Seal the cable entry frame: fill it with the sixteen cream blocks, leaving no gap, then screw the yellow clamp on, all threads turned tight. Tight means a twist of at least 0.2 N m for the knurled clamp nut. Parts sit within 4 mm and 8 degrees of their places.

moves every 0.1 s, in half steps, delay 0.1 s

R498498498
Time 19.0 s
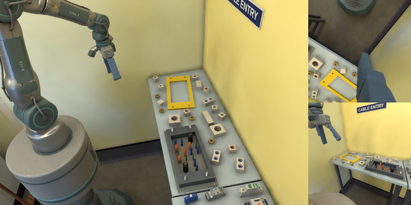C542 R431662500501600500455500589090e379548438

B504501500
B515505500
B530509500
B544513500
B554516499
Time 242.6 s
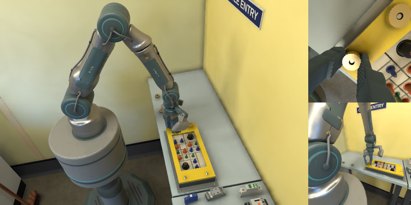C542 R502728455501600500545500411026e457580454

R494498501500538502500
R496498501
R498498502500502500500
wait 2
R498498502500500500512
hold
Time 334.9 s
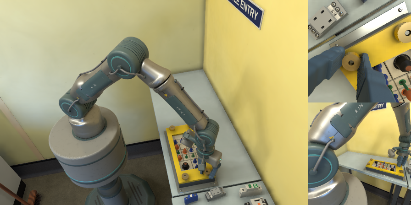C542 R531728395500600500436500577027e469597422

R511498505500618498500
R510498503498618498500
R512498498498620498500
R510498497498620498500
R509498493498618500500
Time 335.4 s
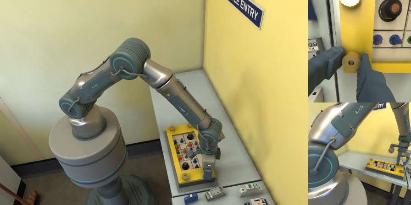C542 R534728396500600500535499594027e471598423

R507498491498618500500
R505498489498618500500
R502498488498620500500
R498498486498620500500
R496498486498618502500
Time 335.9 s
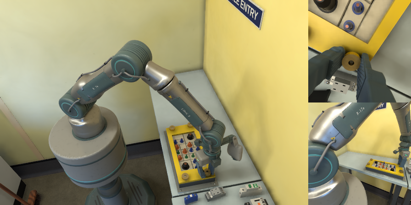C542 R537728393501600500599499515027e471600421

R492498487500618502500
R491498489500618502500
R487498492500618502500
R485498492500618502500
R483498496500620502500
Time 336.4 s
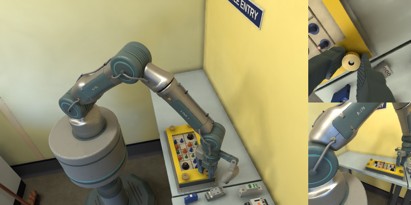C542 R535728390501600500562499422027e470600420

R484498498500616502500
R486498500502596502500
R488498502502570502500
R492496503502538502500
hold
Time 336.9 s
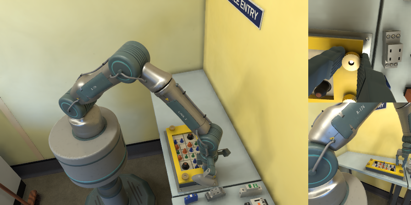C542 R533728389501600499484499401027e470599419

hold
hold
R496496502500500500511
hold
hold
hold
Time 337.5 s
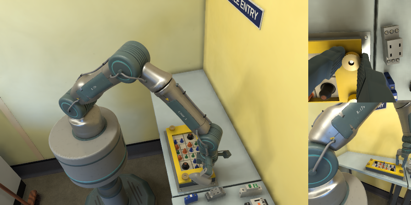C542 R532728389500600499481499402038e470599420

hold
hold
R500496498500490498500
R501496494500474498500
R505496493500444500500
